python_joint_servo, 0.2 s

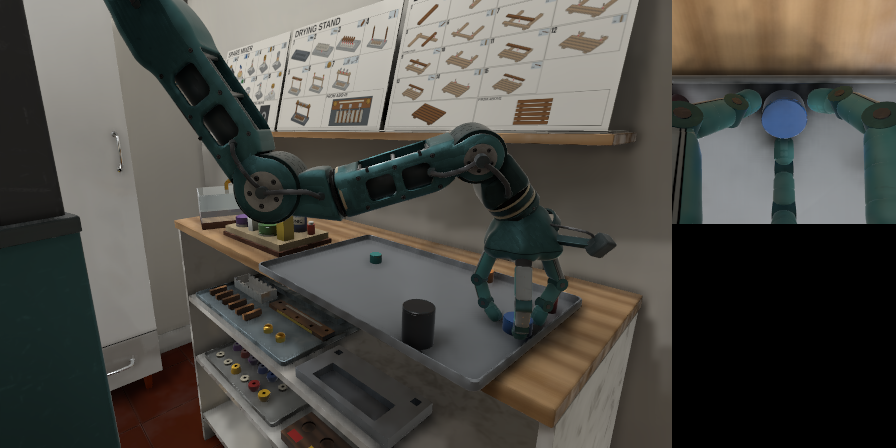R joints 64 26 82 10 -67 160, 317 -460 24, -2 -7 -100, -70 71 -3, 45, tips 0 -30 152, 27 16 152, -27 16 152. Torso joints 714. Camera -217 -525 287, 79 55 -25, 57 -82 -1
arm.servo_j([1.115, 0.445, 1.433, 0.178, -1.168, 2.791])
arm.gripper.move(0.045)
arm.move_thumb(0.000, -0.030, 0.152)
arm.move_index(0.027, 0.016, 0.152)
arm.move_middle(-0.027, 0.016, 0.152)
torso.move(0.714)

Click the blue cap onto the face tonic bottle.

arm.servo_j([1.115, 0.444, 1.430, 0.179, -1.161, 2.790])
arm.gripper.move(0.034)
arm.move_thumb(0.000, -0.028, 0.151)
arm.move_index(0.023, 0.014, 0.151)
arm.move_middle(-0.023, 0.014, 0.151)
